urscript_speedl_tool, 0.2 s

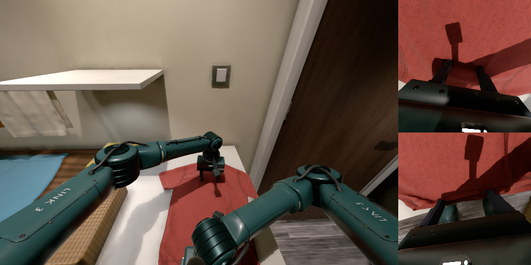R 22 493 95, -1 100 -1, 100 1 -7, 100. L 48 494 404, 0 100 -1, -100 0 9, 60. Base. Head -1 31. Camera 508, 0 52 85, 100 0 0

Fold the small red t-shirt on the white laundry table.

speedl(in_tool([0.000, 0.000, 0.000, 0.00, 0.00, 0.00]), a=5) # right
rq_move(23) # right
speedl(in_tool([0.000, 0.000, 0.000, 0.00, 0.00, 0.00]), a=5) # left
rq_move(117) # left
set_base([0.000, 0.000, 0.00])
set_head([0.00, 0.00])
